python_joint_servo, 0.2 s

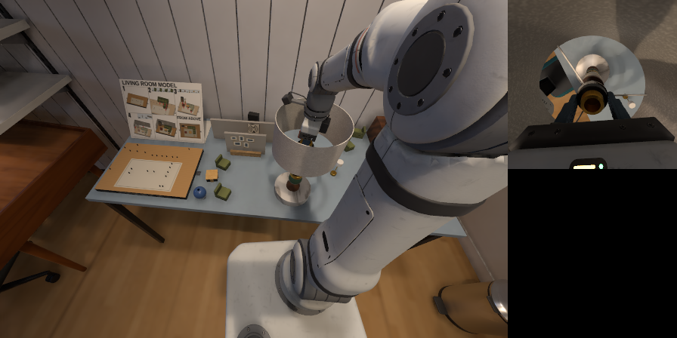R joints 8 0 124 0 56 109, 424 -50 299, 0 0 -100, 90 -44 0, 55. Torso joints 509. Base. Camera -3 146 752, 60 -3 -80, -6 -100 0
arm.servo_j([0.135, 0.008, 2.160, -0.001, 0.977, 1.897])
arm.gripper.move(0.055)
torso.move(0.509)
base.move(0.000, 0.000, 0.000)

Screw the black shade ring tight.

arm.servo_j([0.134, 0.004, 2.165, -0.002, 0.968, 2.378])
arm.gripper.move(0.047)
